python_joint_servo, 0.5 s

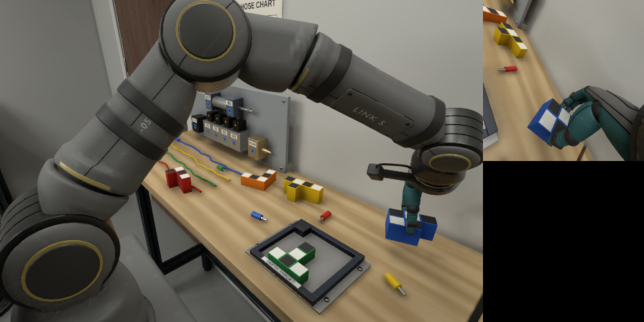R joints 4 38 -33 86 65 53 -88, 560 -166 91, 0 -1 -100, 92 38 0, 46, tips 8 9 105, 18 66 106, 4 68 106. Torso joints 506. Base. Camera 67 -313 407, 56 72 -42, 78 -62 -3
arm.servo_j([0.075, 0.671, -0.577, 1.496, 1.136, 0.925, -1.539])
arm.gripper.move(0.046)
arm.move_thumb(0.008, 0.009, 0.105)
arm.move_index(0.018, 0.066, 0.106)
arm.move_middle(0.004, 0.068, 0.106)
torso.move(0.506)
base.move(0.000, 0.000, 0.000)

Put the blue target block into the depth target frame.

arm.servo_j([-0.591, 0.391, -1.019, 2.018, 0.840, 0.354, -0.630])
arm.gripper.move(0.031)
arm.move_thumb(0.009, 0.031, 0.102)
arm.move_index(0.017, 0.054, 0.104)
arm.move_middle(0.004, 0.056, 0.104)
